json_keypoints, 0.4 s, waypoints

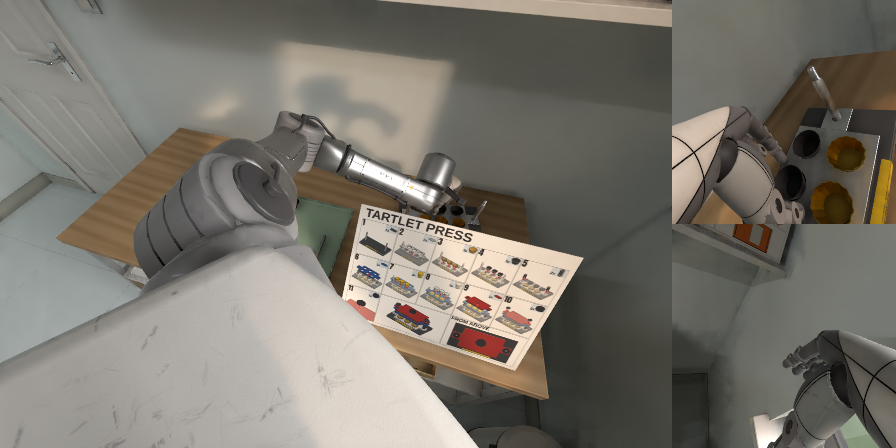R 611 -284 604, 0 0 -100, 100 0 0, 104, tips 9 -10 133, 25 112 135, 7 113 135, -11 113 131. L 679 367 46, 0 0 -100, -98 -19 0, 32, tips 13 -17 134, 16 -83 135, 7 -47 72, -11 -45 63. Base. Head 58 53. Camera 96 63 708, 32 51 -80, 84 -54 0
{"right": {"points": [611.2, -284.0, 723.9, 549.0, -284.0, 604.1, 672.7, -284.0, 603.8], "thumb": [8.8, -9.9, 133.1], "index": [24.9, 112.2, 134.9], "middle": [6.5, 112.7, 135.3], "ring": [-11.4, 113.1, 131.4]}, "left": {"points": [678.8, 366.4, 165.8, 653.2, 362.1, 45.7, 704.5, 371.8, 45.8], "thumb": [13.1, -16.9, 134.0], "index": [15.9, -83.2, 135.4], "middle": [7.0, -47.5, 71.6], "ring": [-10.6, -44.6, 63.5]}, "base": [0.0, 0.0, 0.000], "head": [1.006, 0.921]}

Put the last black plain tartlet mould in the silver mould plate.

{"right": {"points": [611.1, -284.0, 723.9, 549.1, -284.0, 604.0, 672.8, -283.9, 603.8]}, "left": {"points": [677.1, 369.6, 176.1, 650.5, 365.1, 56.1, 703.8, 375.2, 56.2], "thumb": [12.5, -15.8, 134.0], "index": [16.0, -85.6, 135.4], "middle": [7.0, -47.4, 79.0], "ring": [-10.6, -43.6, 71.1]}, "base": [0.2, -0.1, 0.000]}
